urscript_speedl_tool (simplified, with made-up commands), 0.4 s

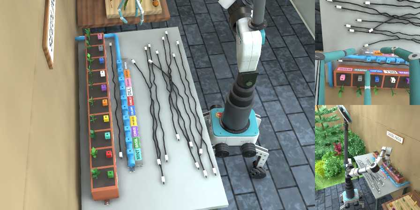R -120 1194 1512, 5 100 -4, -27 -3 -96, 71, tips 0 -40 200, 37 21 200, -37 21 200. Base. Camera 2294, 0 78 62, 100 0 0

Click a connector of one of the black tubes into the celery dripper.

speedl(in_tool([-0.124, -0.102, 0.026, -0.04, 0.05, 0.27]), a=5)
rq_move(207)
set_thumb([0.000, 0.034, 0.000])
set_index([-0.036, -0.020, 0.000])
set_middle([0.036, -0.020, 0.000])
set_base([0.000, 0.000, 0.000])
